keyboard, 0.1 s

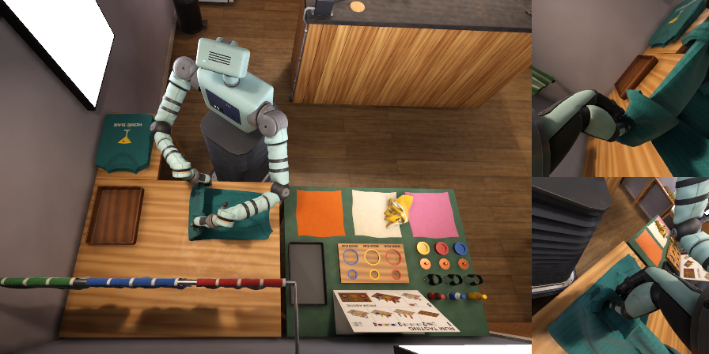R -243 1313 485, -20 98 0, 98 20 0, 2, tips 14 34 103, 18 48 104, 4 49 104. L -243 1316 281, -20 98 -5, 98 20 0, 1, tips 14 -36 103, 18 -50 105, 4 -49 105. Base. Camera 1495, 4 93 37, 100 -4 0

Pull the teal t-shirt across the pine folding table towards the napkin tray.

R> x2 L> x1 B -19 20 0.0
